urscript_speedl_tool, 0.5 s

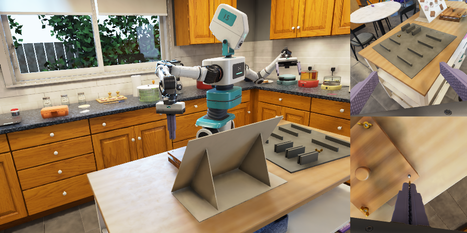R -37 407 1076, 0 100 0, -95 0 31, 2. L 797 222 1715, -26 50 -82, -95 3 32, 128. Base. Camera 535, -2 28 96, 100 6 0

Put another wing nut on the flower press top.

speedl(in_tool([0.018, -0.001, 0.078, -0.02, 0.01, -0.05]), a=5) # right
rq_move(255) # right
speedl(in_tool([0.000, 0.000, 0.000, 0.00, 0.00, 0.00]), a=5) # left
rq_move(0) # left
set_base([0.000, 0.000, 0.000])
